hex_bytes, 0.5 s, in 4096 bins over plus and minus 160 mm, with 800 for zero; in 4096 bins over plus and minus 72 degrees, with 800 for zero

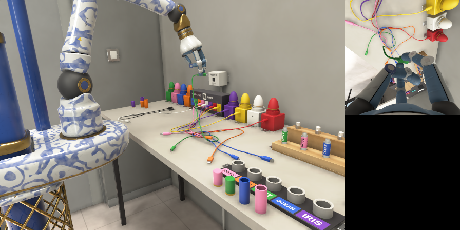R 107 103 1004, 32 94 -12, 88 -34 -33, 20, tips 0 28 103, 12 0 143, -14 1 145. Base. Camera 360, -2 26 97, 100 7 0

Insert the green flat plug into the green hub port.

AE17ED5EF80390753BF66800800800800800800800800800800800800
